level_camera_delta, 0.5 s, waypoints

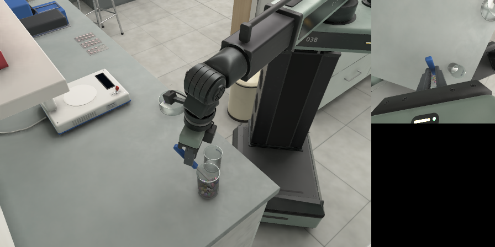R 4 632 483, -11 99 5, 35 0 94, 15. Camera 767, -1 72 69, 100 1 0

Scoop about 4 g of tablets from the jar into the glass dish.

R492502504496500489485
